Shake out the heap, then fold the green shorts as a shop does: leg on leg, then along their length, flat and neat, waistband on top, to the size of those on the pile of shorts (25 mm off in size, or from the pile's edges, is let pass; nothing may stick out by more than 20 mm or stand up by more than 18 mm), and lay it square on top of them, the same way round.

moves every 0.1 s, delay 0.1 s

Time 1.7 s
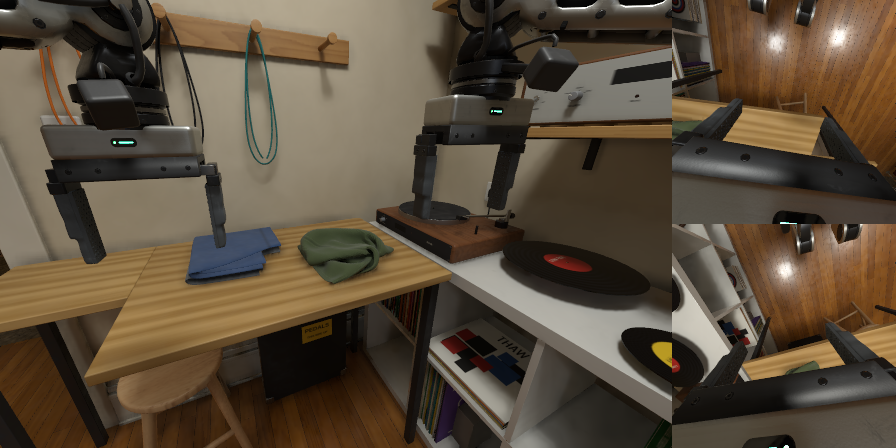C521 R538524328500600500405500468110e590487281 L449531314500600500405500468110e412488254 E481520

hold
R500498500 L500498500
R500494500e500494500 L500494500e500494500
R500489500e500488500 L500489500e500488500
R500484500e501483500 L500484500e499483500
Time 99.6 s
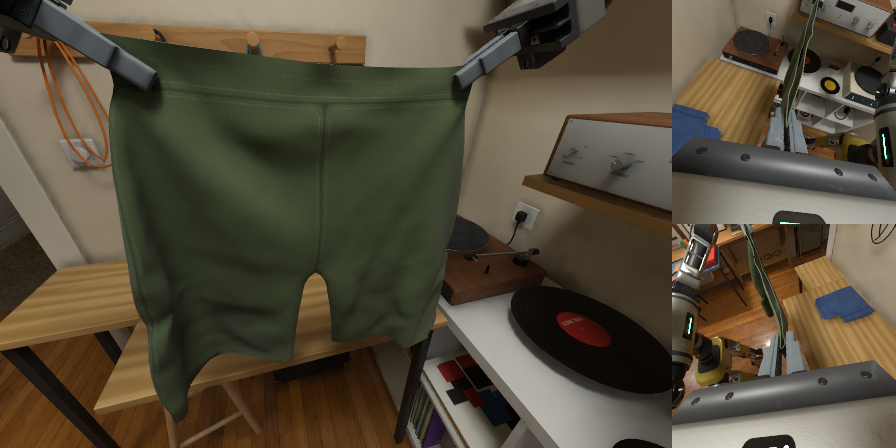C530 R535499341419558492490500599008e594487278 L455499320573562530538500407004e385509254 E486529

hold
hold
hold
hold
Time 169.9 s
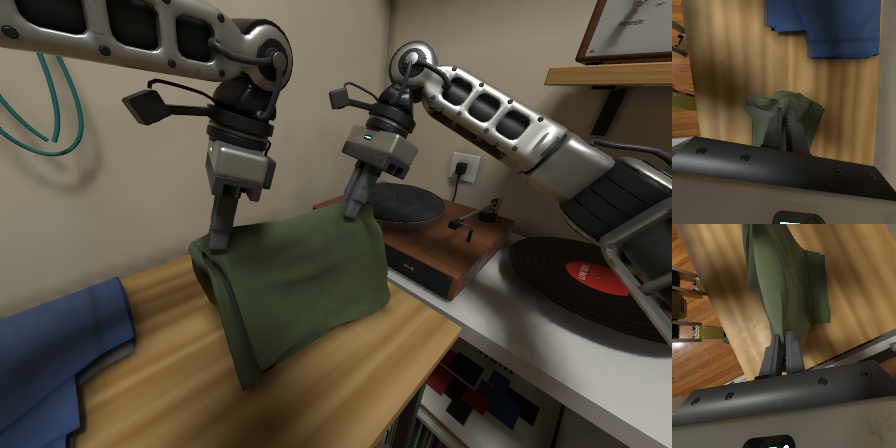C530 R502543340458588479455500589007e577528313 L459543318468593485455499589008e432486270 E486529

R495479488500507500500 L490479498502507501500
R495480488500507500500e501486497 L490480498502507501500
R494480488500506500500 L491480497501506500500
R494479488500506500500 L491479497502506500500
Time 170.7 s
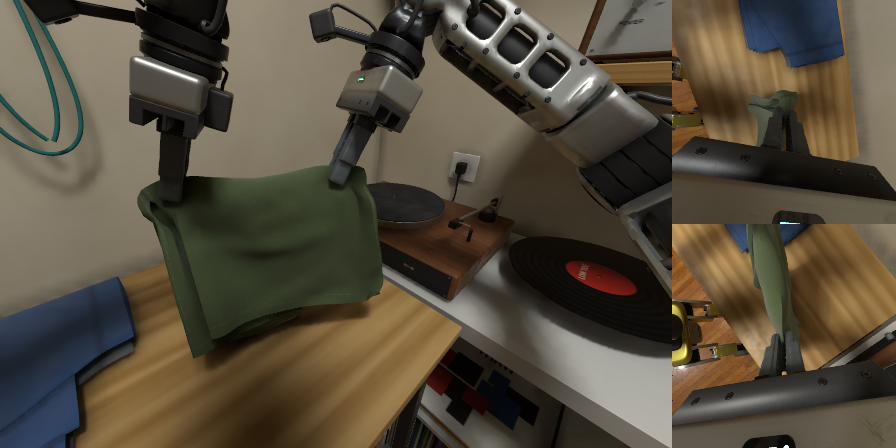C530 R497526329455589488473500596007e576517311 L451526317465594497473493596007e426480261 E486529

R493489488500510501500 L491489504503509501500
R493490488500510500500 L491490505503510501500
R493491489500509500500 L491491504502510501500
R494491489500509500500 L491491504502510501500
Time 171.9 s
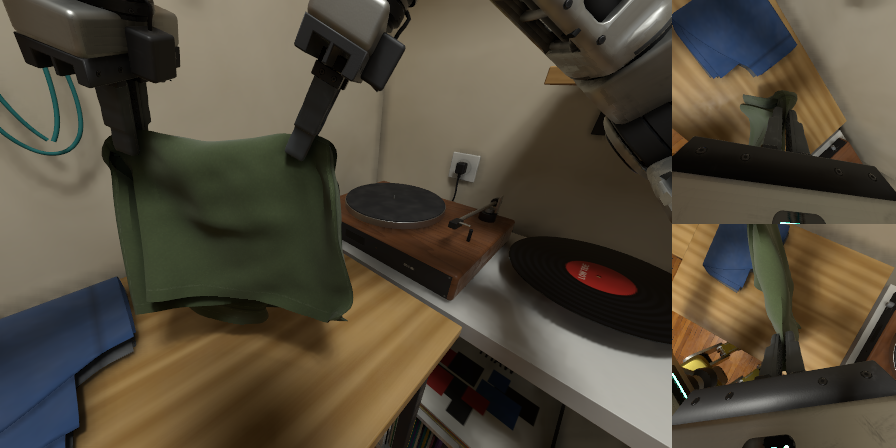C530 R488515315453588508516500599007e574506307 L441515323467591523516481597007e416478254 E486529

R493495492500509500500 L495495507503510501500
R493495492500509500500 L496496507503509500500
R493496493500508500500 L496496506503507500500
R495497495500506500500 L497497504502506501500
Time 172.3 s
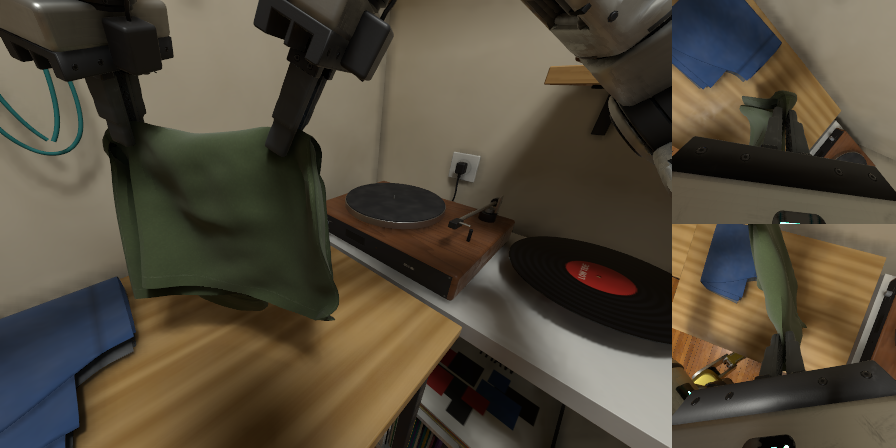C530 R484513312454588515530500595007e571502306 L439513326470590532530477593007e413479253 E486529

R498498497 L498498502
hold
hold
R500500500
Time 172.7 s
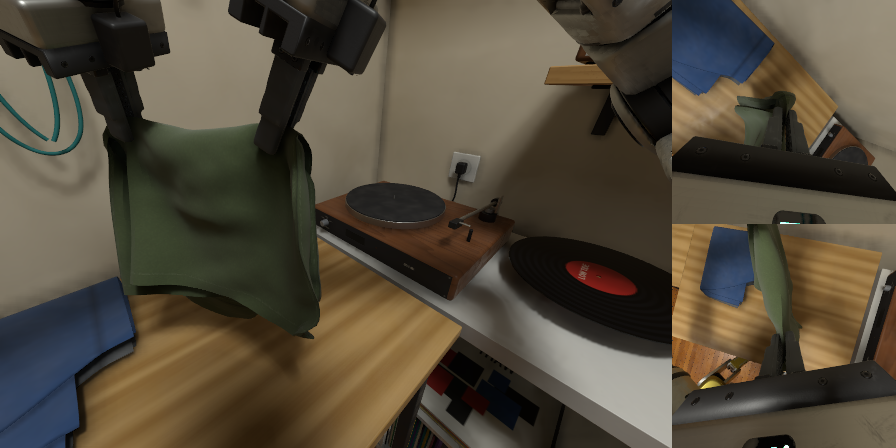C530 R483512310455588517535500594007e570500305 L438512327471589535535476591007e411480252 E486529

hold
hold
hold
hold
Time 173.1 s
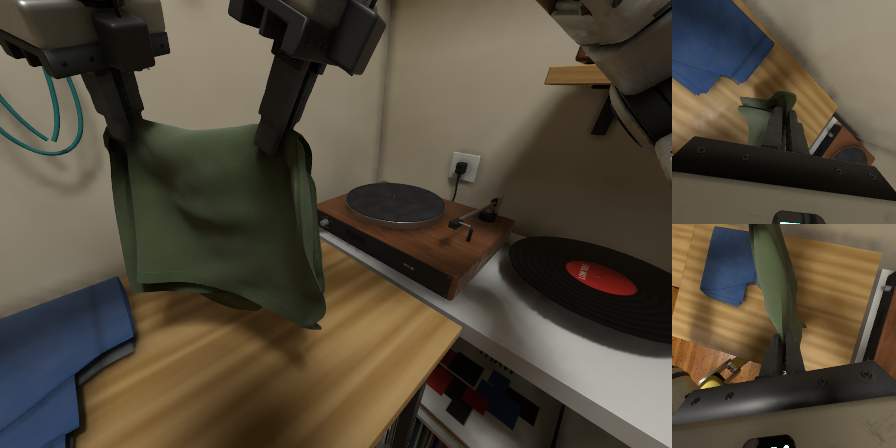C530 R483512310455588517535500594007e570500305 L438512327471589535535476591007e411480252 E486529

hold
hold
hold
hold
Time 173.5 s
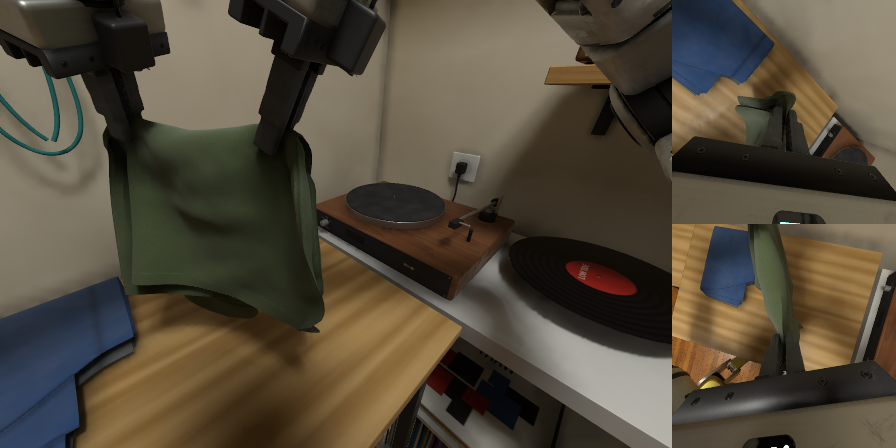C530 R483512310455588517535500594007e570500305 L438512327471589535534476591007e411480252 E486529

hold
hold
hold
hold
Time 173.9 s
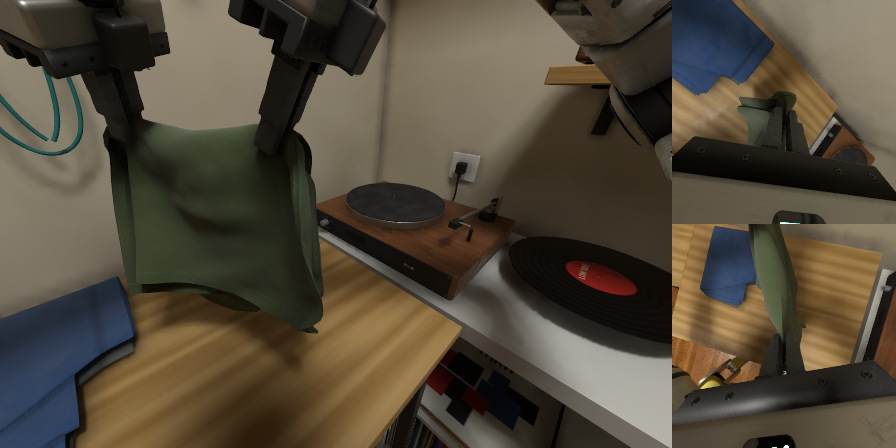C530 R483512310455588517535500594007e570500305 L438512327471589535534476591007e411480252 E486529

hold
hold
hold
hold
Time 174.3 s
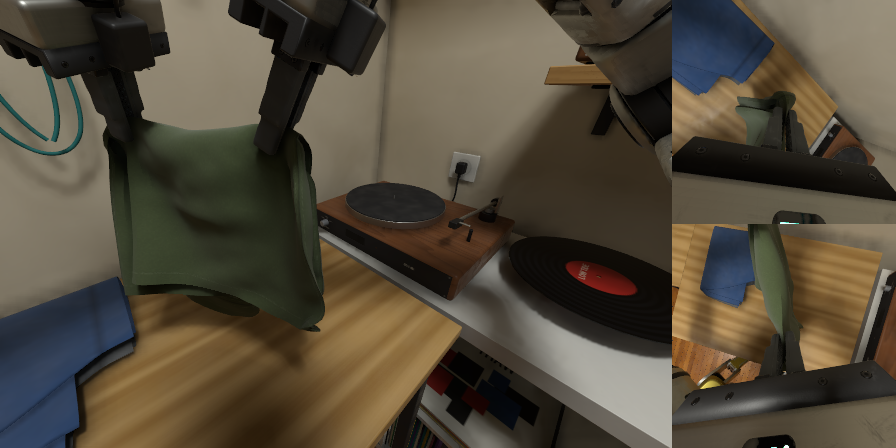C530 R483512310455588517535500594007e570500305 L438512327471589535534476591007e411480252 E486529

hold
hold
hold
hold
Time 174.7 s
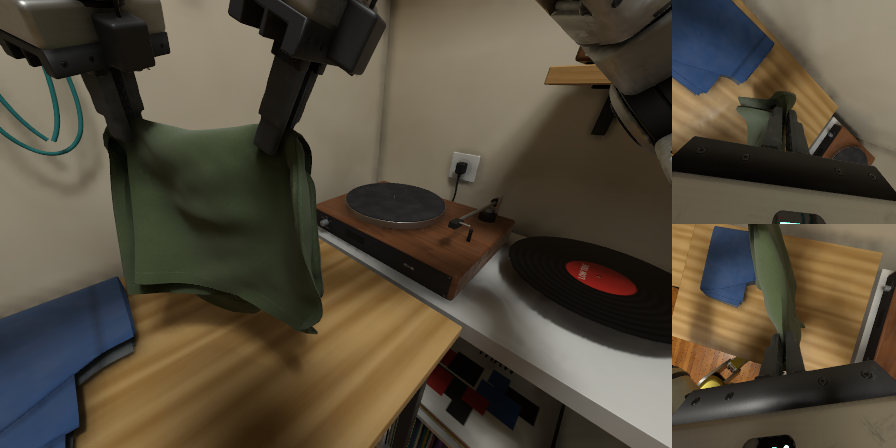C530 R483512310455588517535500594007e570500305 L438512327471589535534476591007e411480252 E486529

hold
hold
hold
hold
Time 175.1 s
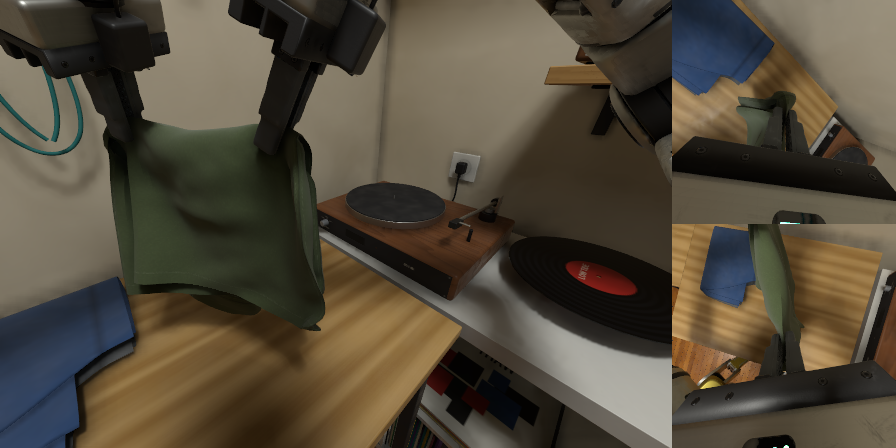C530 R483512310455588517535500594007e570500305 L438512327471589535534476591007e411480252 E486529

hold
hold
hold
hold
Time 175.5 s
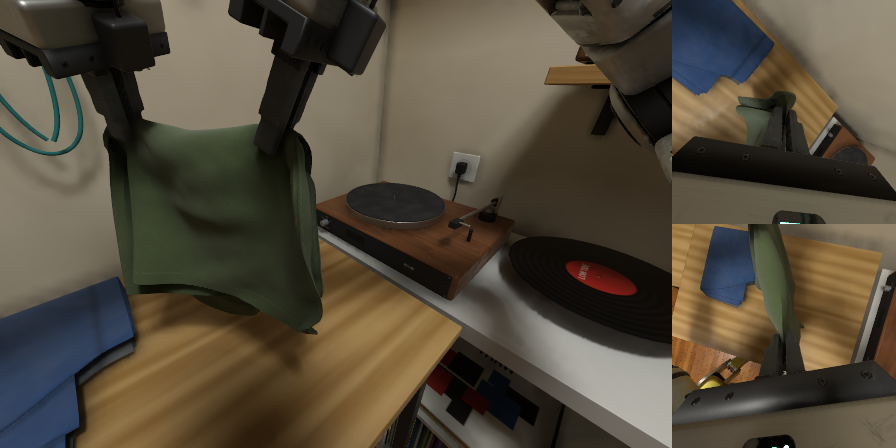C530 R483512310455588517535500594007e570500305 L438512327471589535534476591007e411480252 E486529

hold
hold
hold
hold
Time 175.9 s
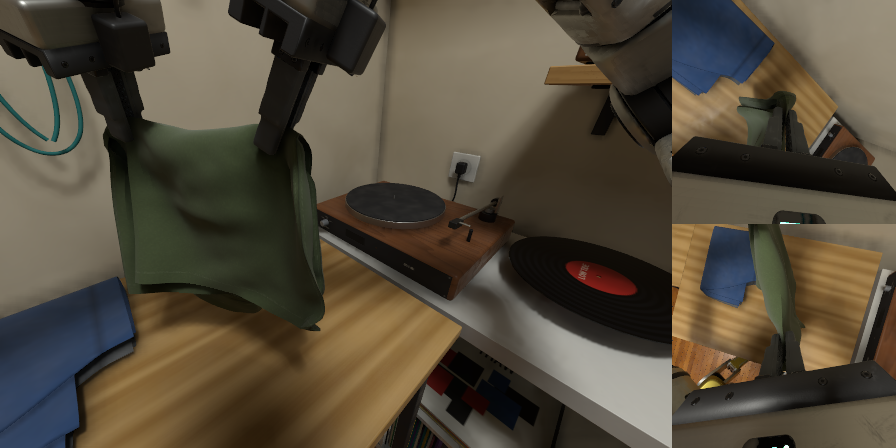C530 R483512310455588517535500594007e570500305 L438512327471589535534476591007e411480252 E486529

hold
hold
hold
hold
hold
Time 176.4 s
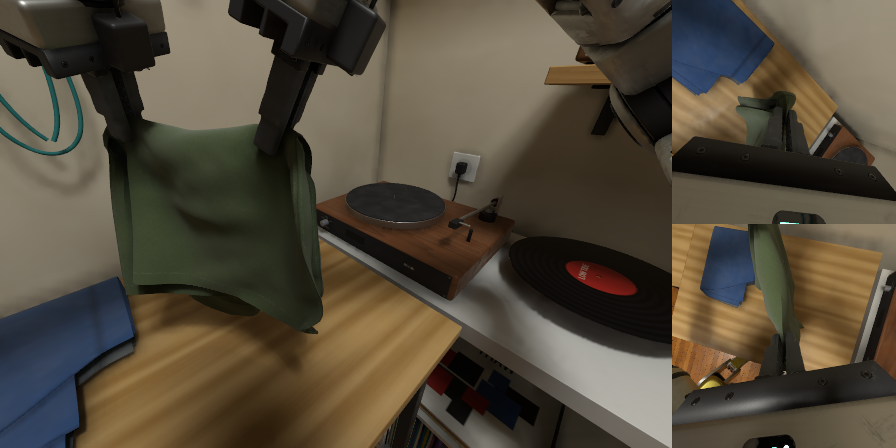C530 R483512310455588517535500594007e570500305 L438512327471589535534476591007e411480252 E486529

hold
hold
hold
hold
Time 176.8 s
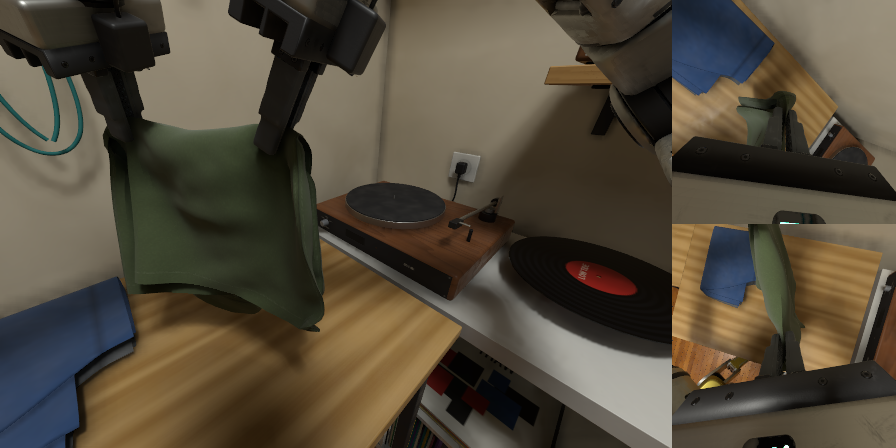C530 R483512310455588517535500594007e570500305 L438512327471589535534476591007e411480252 E486529

hold
B497500500
B489500500
B479500500
B469500500
B460500500
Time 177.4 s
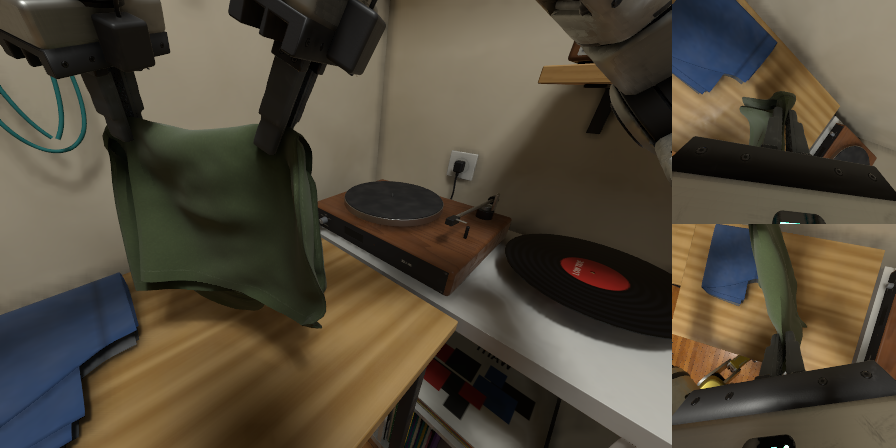C530 R483512311455588517535500594007e570500305 L438512327471589535534476591007e412480252 E486529

B452500500
B446500500
B440500500
B436500500
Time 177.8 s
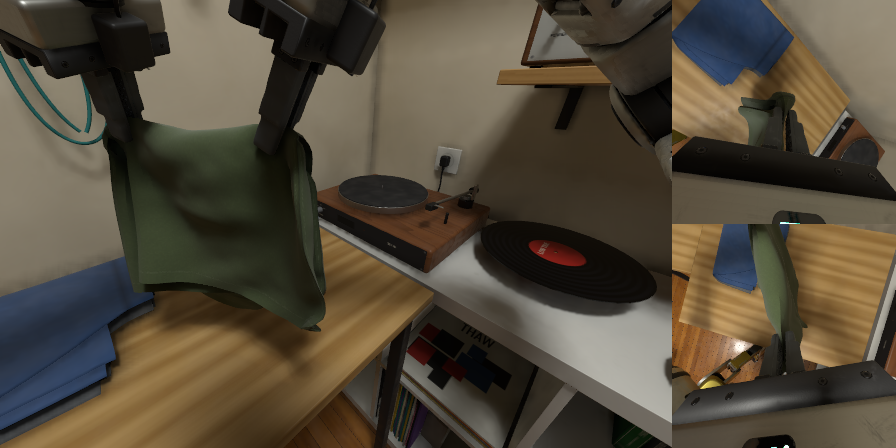C530 R483512311455588517535500594007e570500305 L438512327471589535534476591007e411480252 E486529

B433500500
B432500500
B431500500
B433500500
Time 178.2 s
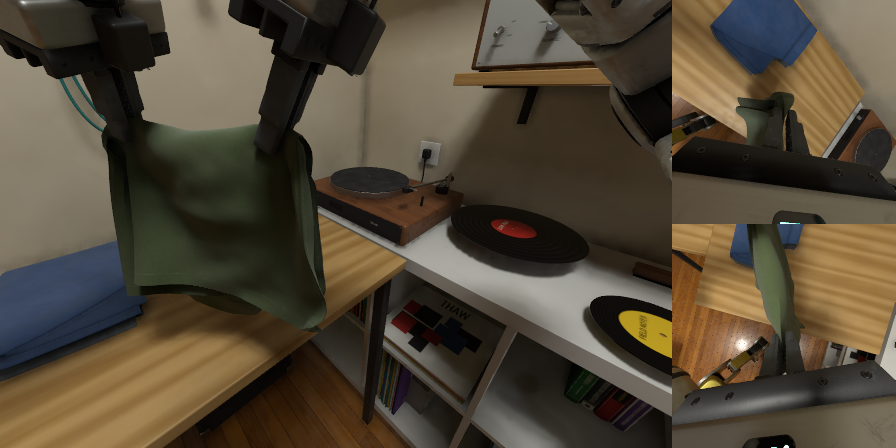C530 R483512310455588517535500594007e570500305 L438512327471589535534476591007e411480252 E486529

B436500500
B441500500
B446500500
B453500500
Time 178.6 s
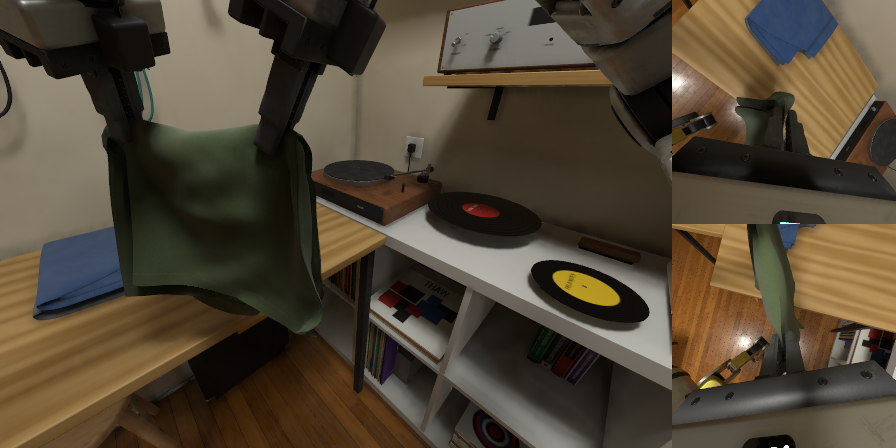C530 R483512310455588517535500594007e570500306 L438512327471589535535476591007e411480253 E486529

B461500500
B470500500
B479500500
B489500499
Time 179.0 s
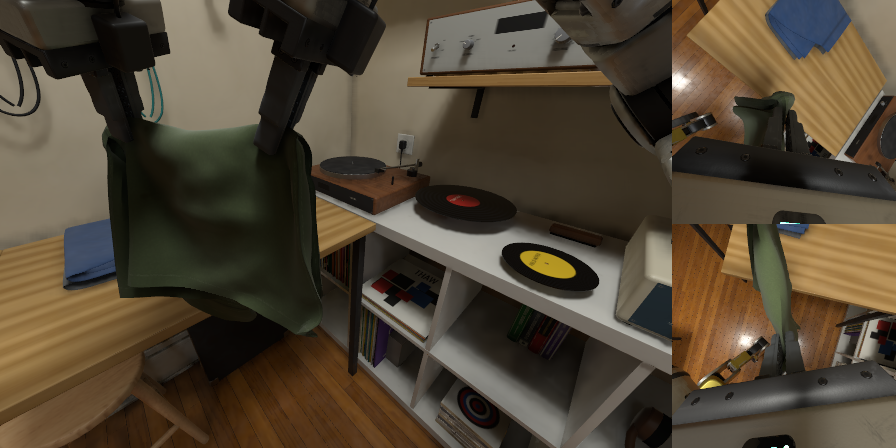C530 R483512310455588517535500594007e570500306 L438512327471589535535476591007e411480253 E486529

hold
R500500501
hold
hold
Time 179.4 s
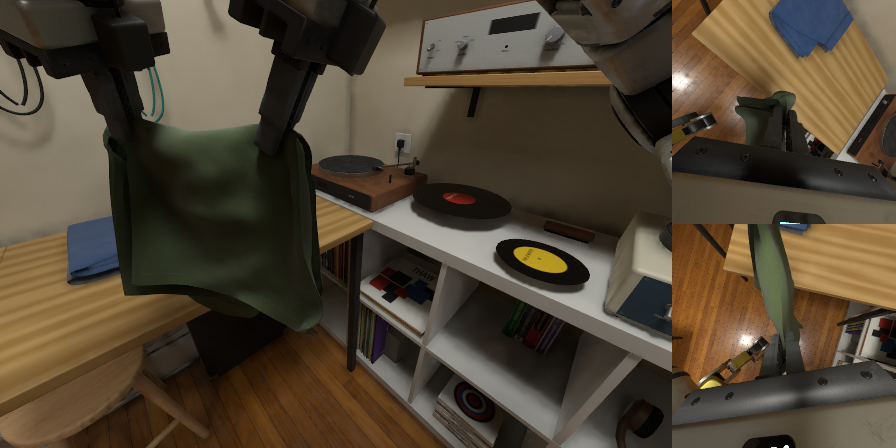C530 R483512310455588517535500594007e570500305 L438512327471589535534476591007e411480252 E486529

hold
hold
hold
hold
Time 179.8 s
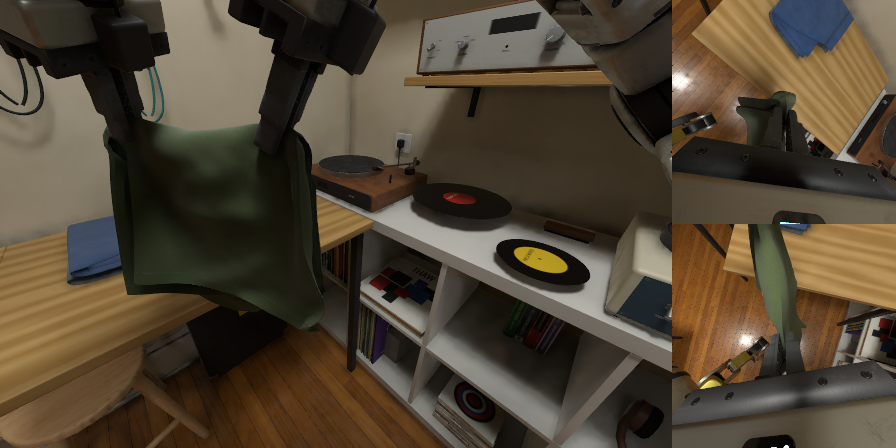C530 R483512310455588517535500594007e570500305 L438512327471589535534476591007e411480252 E486529

R500499500 L500499500
R500494500e500494500 L500494500e500494500
R500487500e500487500 L500487500e500487500
R500480499e500481500 L500480499e500481500
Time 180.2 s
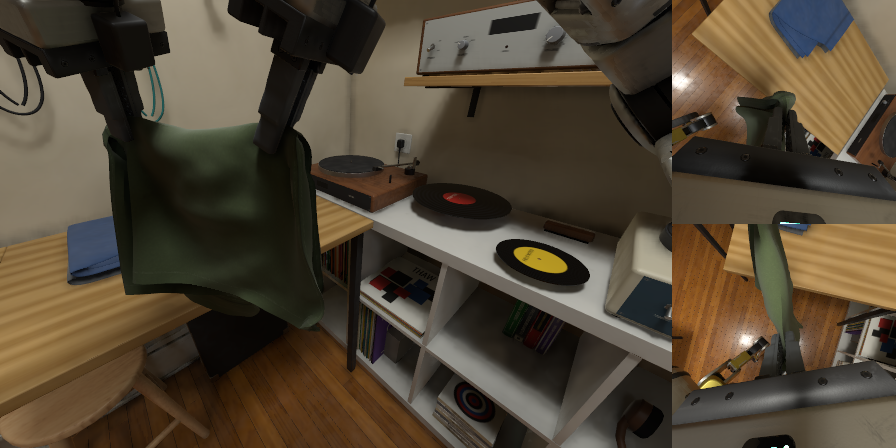C530 R483512310455588517535500594007e570500305 L438512327471589535534476591007e412480252 E486529

R500475500e499478499 L500475500e501479500
R501473500e499477499 L500473500e502478500
R501477500e500478499 L500477500e501479500
R500480500e500479500 L500480500e500479500
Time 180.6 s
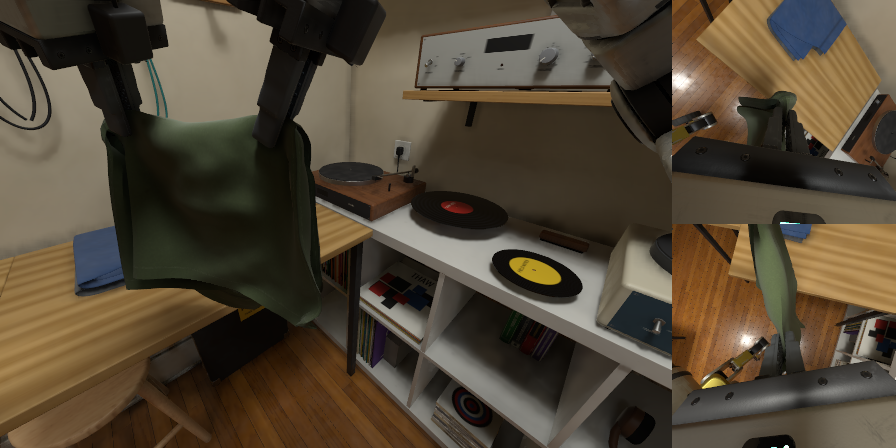C530 R483510311455588517535500594007e569499305 L438510328471589535535476591007e412479252 E486529

R500479500e500479500 L500479500e500479500
R500479500e500479500 L500479500e500479500
R500480499e500479500 L500480500e500479500
R500480500e500479500 L500480500e500479500
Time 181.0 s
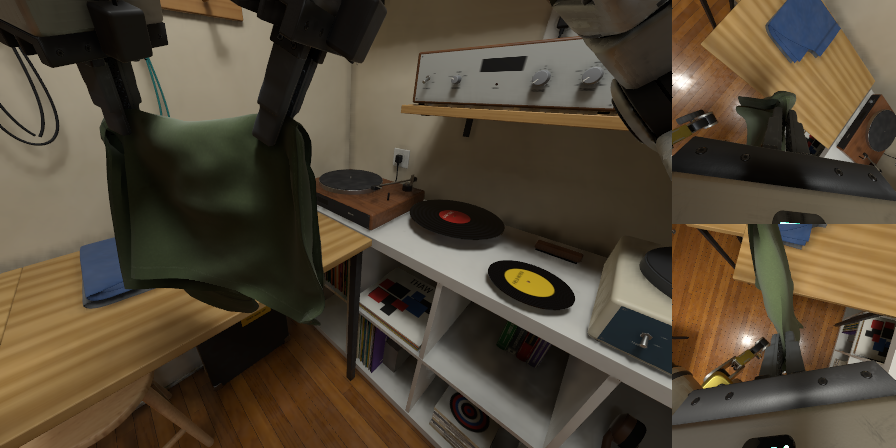C530 R483510311455588517535500594007e569499305 L438510328471589535534476591007e412479253 E486529

R500479500e500479500 L500479499e500479500
R501481500e501481500 L500481499e499480500
R501487500e502484501 L500487500e498482500
R500495500
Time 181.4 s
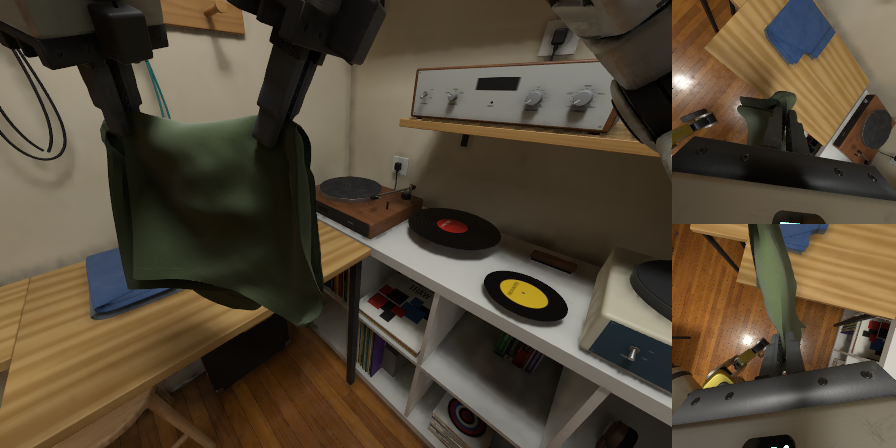C530 R483511310455588517535500594007e569499305 L438511327471589535534476591007e412479252 E486529

hold
hold
hold
hold
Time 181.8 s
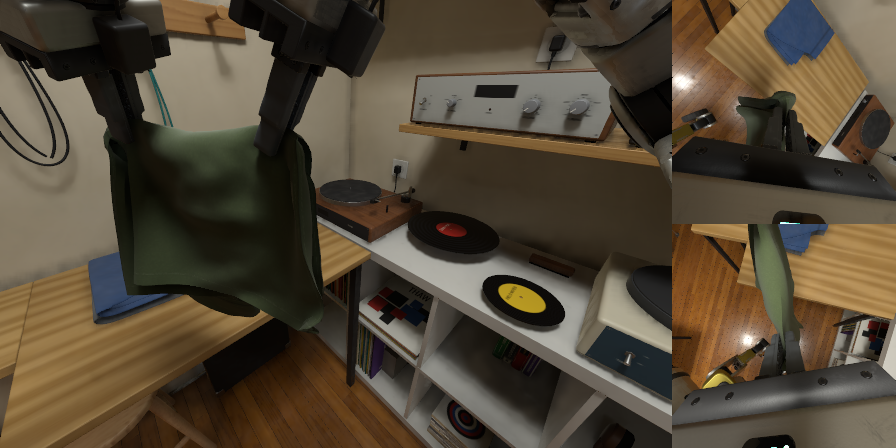C530 R483512311455588517535500594007e570500306 L438512328471589535534476591007e411480252 E486529

hold
hold
hold
hold
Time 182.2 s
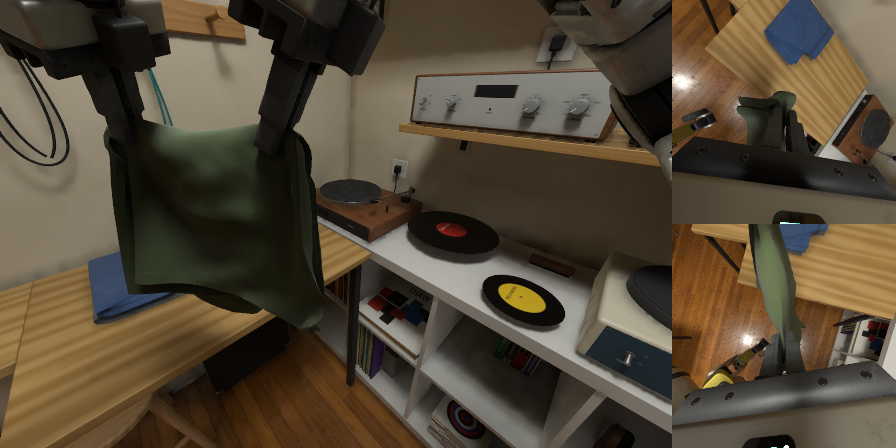C530 R483512310455588517535500594007e570500306 L438512328471589535534476591007e411480252 E486529

hold
hold
hold
hold
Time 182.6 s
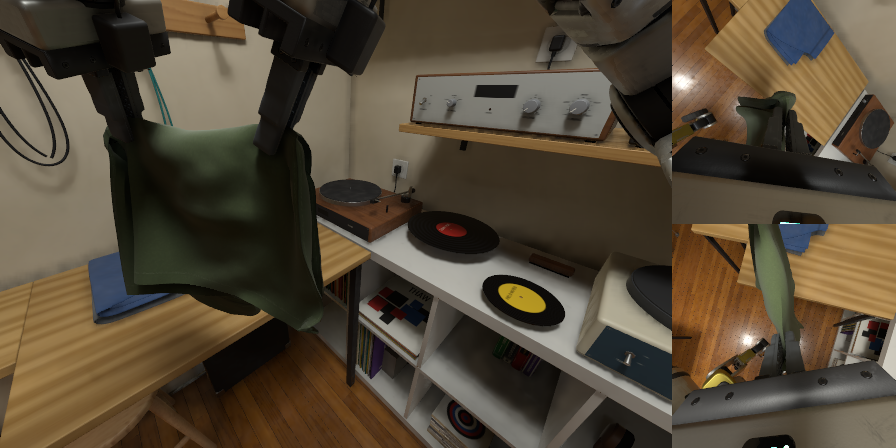C530 R483512310455588517535500594007e570500306 L438512328471589535534476591007e411480252 E486529

hold
hold
hold
hold
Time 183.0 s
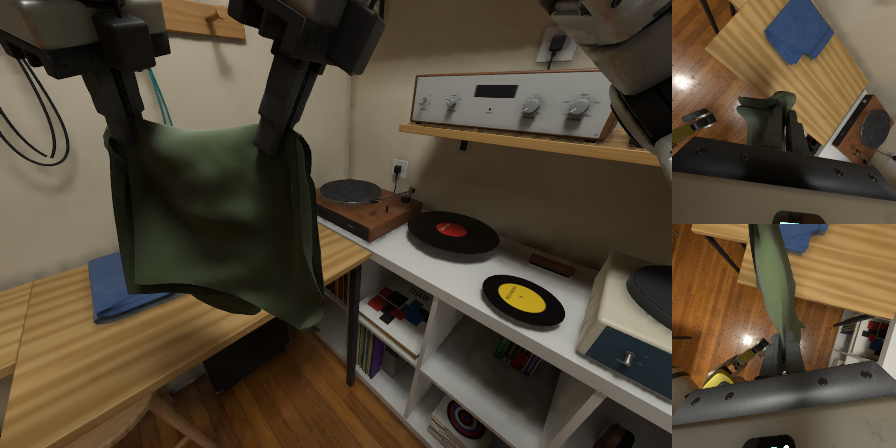C530 R483512310455588517535500594007e570500306 L438512328471589535534476591007e411480252 E486529

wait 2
B500500503
B500500511
B500500524
L499499499 B500500537
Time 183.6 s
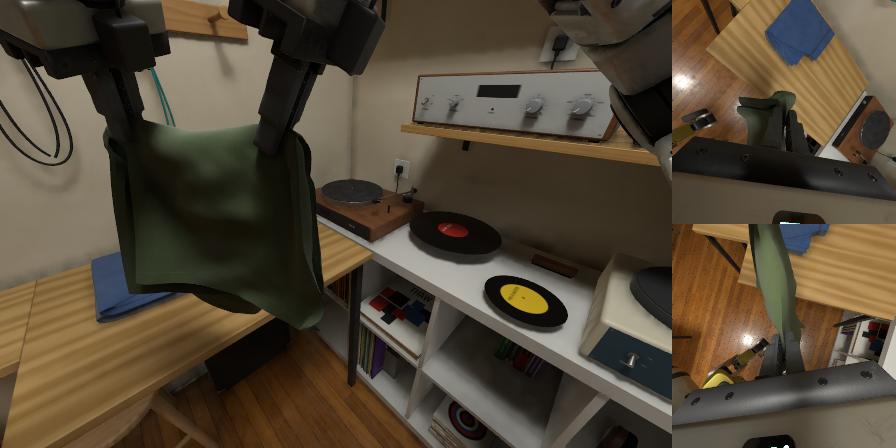C530 R483512310455588517535500594007e570500306 L438512327471589535534476591007e411480252 E486529

L498499499 B500500549
R499499499 B500500559
B500500567
L499500499 B500500572
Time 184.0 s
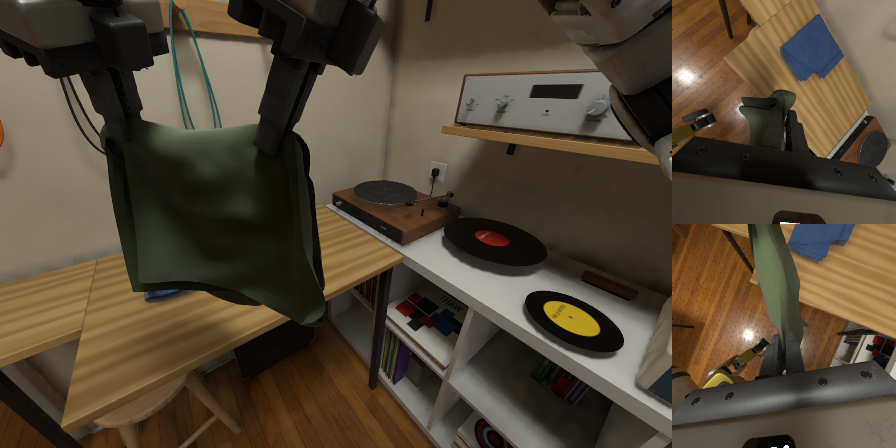C530 R483512310455588517535500594007e570500305 L438512327471589535534476591007e411480252 E486529

R500500500 B500500575
B500500575
B500500572
B500500566
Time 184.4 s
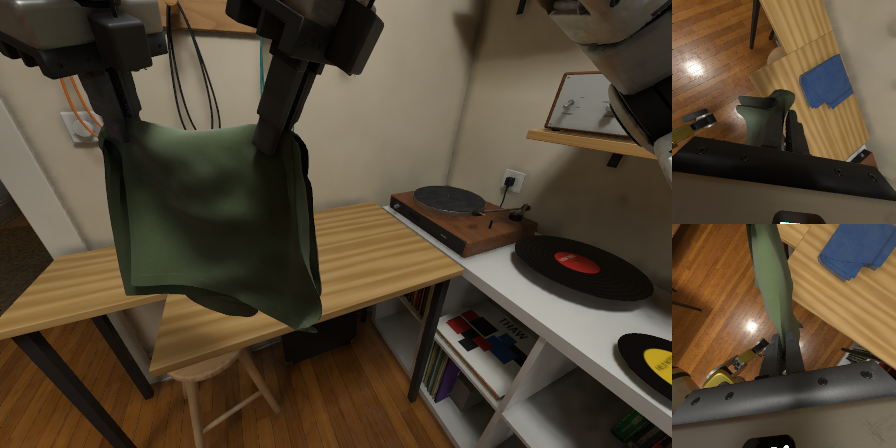C530 R482512310455588517535500594007e570500305 L438512327471589535534476591007e411480252 E486529

B500500559
B500500549
B500500538
L501499501 B500500525
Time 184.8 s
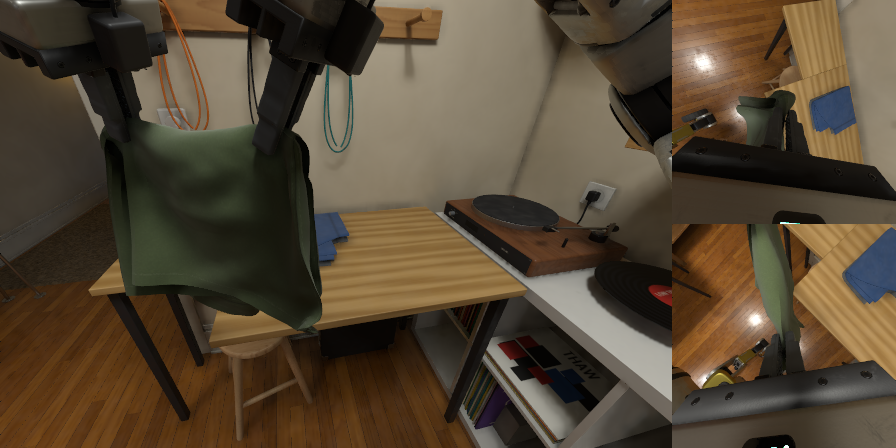C530 R482512310455588517535500594007e570500306 L438512327471589535535476591007e411480252 E486529

R501499500 B501500512
R502499500 L502500501 B504500500
B513500493
B524499488
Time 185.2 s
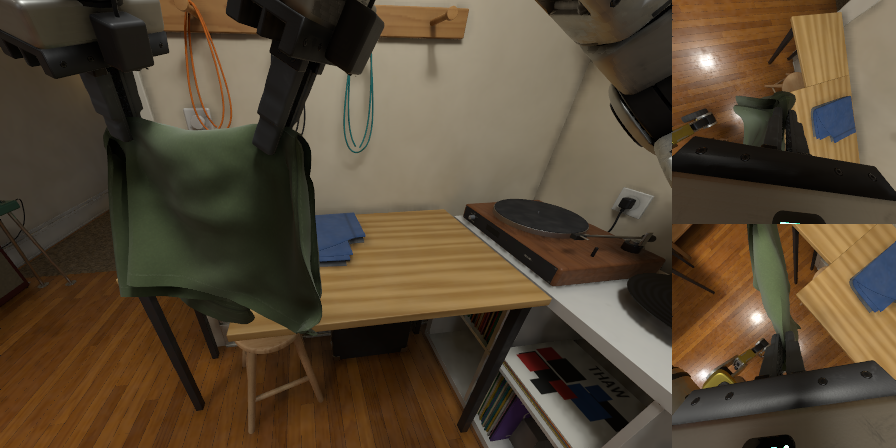C530 R483512310455588517535500594007e570500306 L438512327471589535535476591007e411480253 E486529

B534499483
B543499479
B551499475
L500500501 B558499472
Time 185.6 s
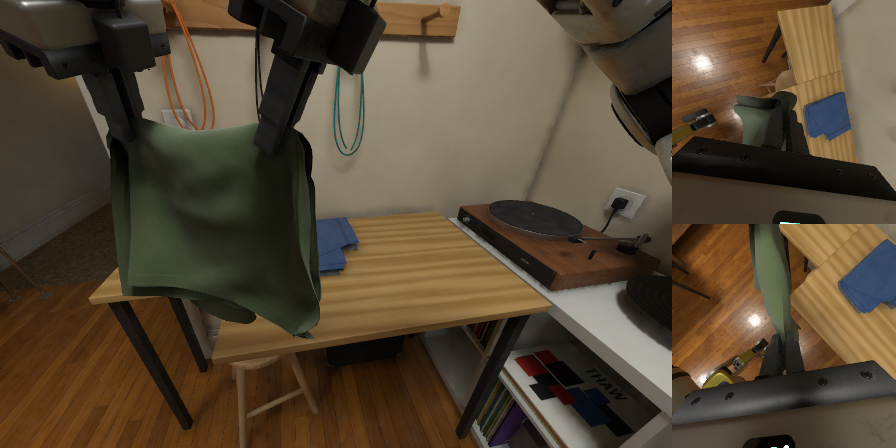C530 R483512310455588517535500594007e570500306 L438512328471589535535476591007e411480253 E486529

B563499469
B566498467
R501500500 B567497466
B567498466
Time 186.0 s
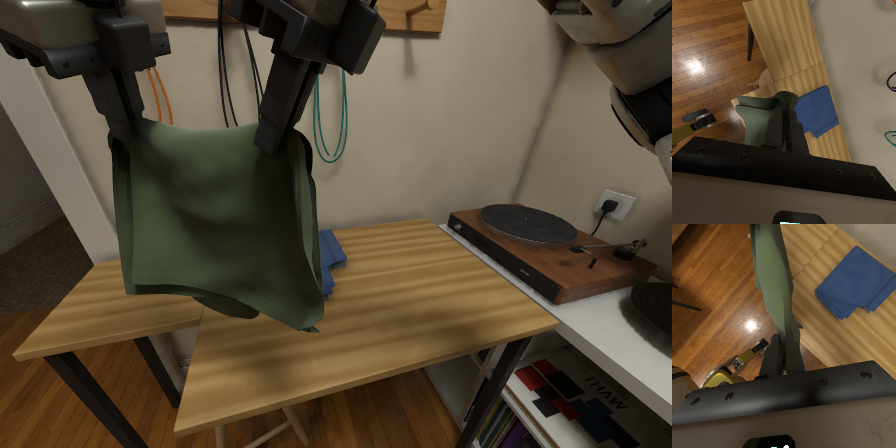C530 R483512310455588517535500594007e570500306 L438512328471589535534476591007e412480253 E486529

B565498468
B561498470
B555498472
B549499475
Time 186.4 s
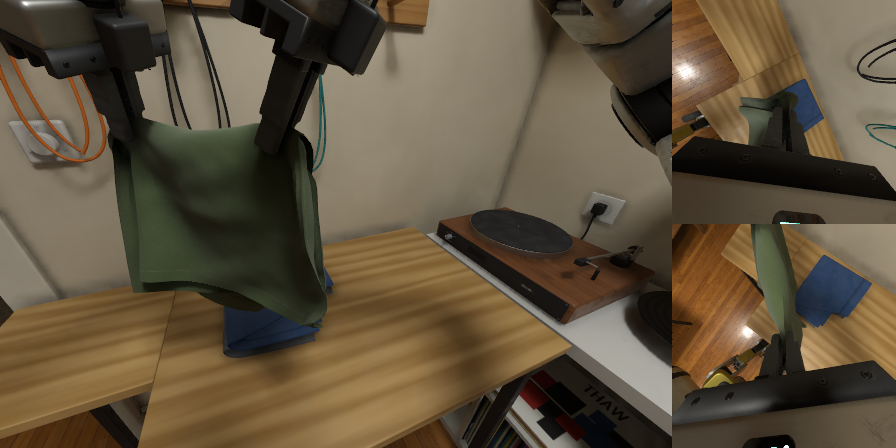C530 R483512310455588517535500594007e570500305 L438512328471589535534476591007e412480252 E486529

R500499499 B541499479
B532500484
L500499498 B521500489
B510500495
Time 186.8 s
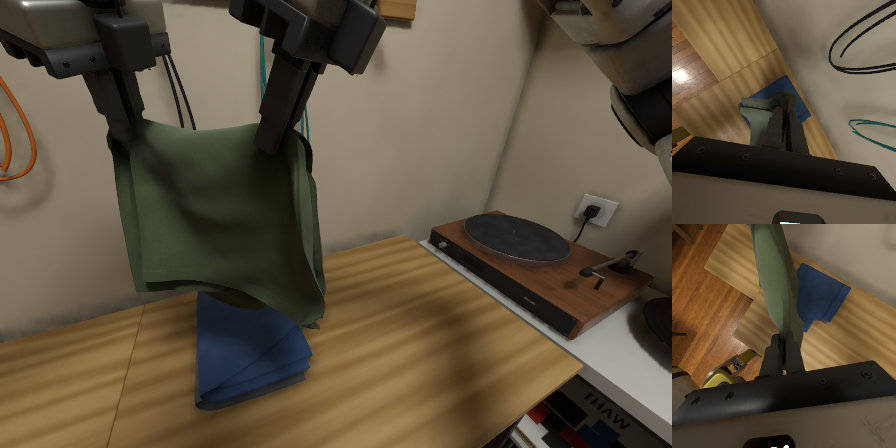C530 R483512311455588517535500594007e570500305 L438512328471589535534476591007e412480252 E486529

hold
hold
hold
hold
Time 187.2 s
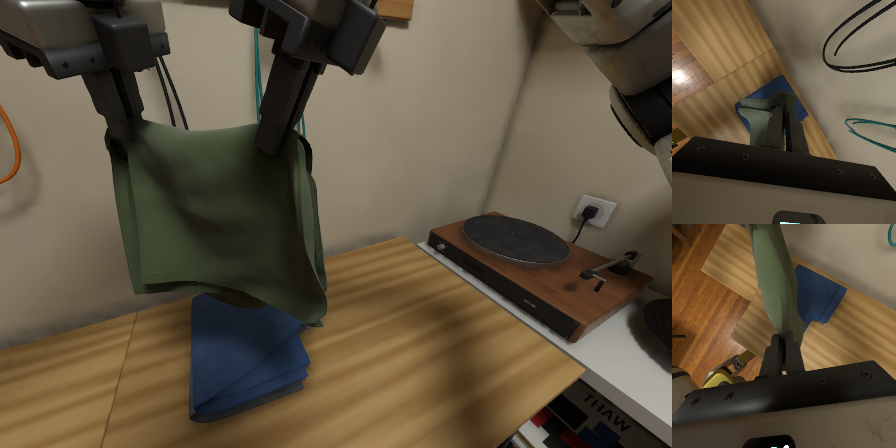C530 R483512311455588517535500594007e570500306 L438512327471589535534476591007e411480253 E486529

hold
hold
hold
R500500500
